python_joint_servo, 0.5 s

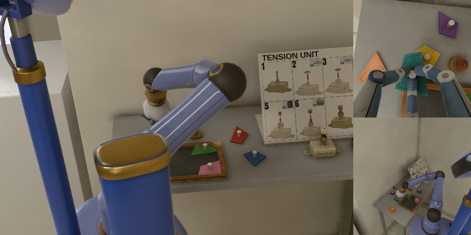R joints 95 57 87 128 95 -48 -13, 471 -192 79, 44 -7 -90, -57 -79 -22, 11, tips 0 -12 146, 12 7 146, -12 7 146. Torso joints 469. Camera -951 113 994, 82 -22 -52, -29 -95 -7
arm.servo_j([1.653, 0.996, 1.511, 2.232, 1.657, -0.836, -0.235])
arm.gripper.move(0.011)
arm.move_thumb(0.000, -0.012, 0.146)
arm.move_index(0.012, 0.007, 0.146)
arm.move_middle(-0.012, 0.007, 0.146)
torso.move(0.469)

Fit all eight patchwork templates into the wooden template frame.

arm.servo_j([1.849, 1.170, 1.596, 2.212, 1.871, -0.895, -0.952])
arm.gripper.move(0.000)
arm.move_thumb(0.000, -0.009, 0.144)
arm.move_index(0.007, 0.004, 0.143)
arm.move_middle(-0.007, 0.004, 0.143)
